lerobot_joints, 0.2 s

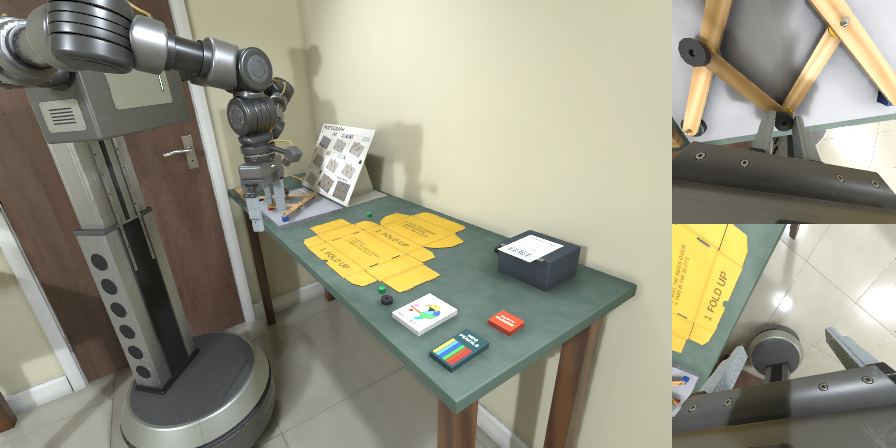R joints 91 26 -108 89 -73 1 154, 552 -212 1000, 0 0 -100, 0 -100 0, 110. L joints 61 50 -107 125 -66 -37 -1, 294 303 854, -1 0 -100, 34 -94 0, 24. Torso joints 873. Base. Camera 890 -866 1261, -26 89 -38, 97 24 -10
{"right_j1.pos": 90.9, "right_j2.pos": 25.5, "right_j3.pos": -107.5, "right_j4.pos": 89.3, "right_j5.pos": -72.9, "right_j6.pos": 1.0, "right_j7.pos": 153.9, "right_grip.pos": 100, "left_j1.pos": 60.6, "left_j2.pos": 49.6, "left_j3.pos": -107.4, "left_j4.pos": 124.7, "left_j5.pos": -65.9, "left_j6.pos": -37.5, "left_j7.pos": -0.5, "left_grip.pos": 22, "t1.pos": 872.5, "forward.pos": 0.0, "left.pos": 0.0, "turn_left.pos": 0.0}

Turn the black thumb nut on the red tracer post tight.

{"right_j1.pos": 90.8, "right_j2.pos": 25.5, "right_j3.pos": -107.5, "right_j4.pos": 89.3, "right_j5.pos": -72.8, "right_j6.pos": 1.0, "right_j7.pos": 153.8, "right_grip.pos": 100, "left_j1.pos": 60.7, "left_j2.pos": 49.8, "left_j3.pos": -107.6, "left_j4.pos": 124.7, "left_j5.pos": -65.1, "left_j6.pos": -37.5, "left_j7.pos": -28.1, "left_grip.pos": 0, "t1.pos": 872.4, "forward.pos": 0.0, "left.pos": 0.0, "turn_left.pos": 0.0}
